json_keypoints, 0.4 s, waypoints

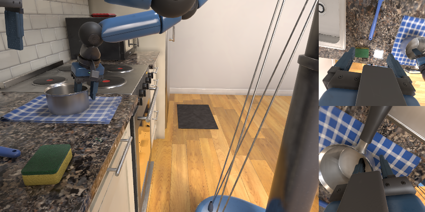R 667 4 942, 28 -16 -95, -73 -67 -10, 44. L 687 321 1152, 17 0 -99, 0 -100 0, 94. Camera 346 731 1204, 7 -93 -37, -100 -8 0
{"right": {"points": [633.1, 23.2, 1055.8, 690.0, 25.2, 945.4, 643.1, -18.0, 939.1]}, "left": {"points": [666.4, 320.8, 1270.6, 686.8, 264.0, 1152.2, 686.9, 378.0, 1152.4]}}

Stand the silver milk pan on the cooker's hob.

{"right": {"points": [633.6, 22.8, 1055.9, 675.2, 11.7, 943.3, 657.6, -4.7, 941.0]}, "left": {"points": [666.0, 320.7, 1270.8, 686.4, 263.9, 1152.4, 686.5, 377.9, 1152.6]}}
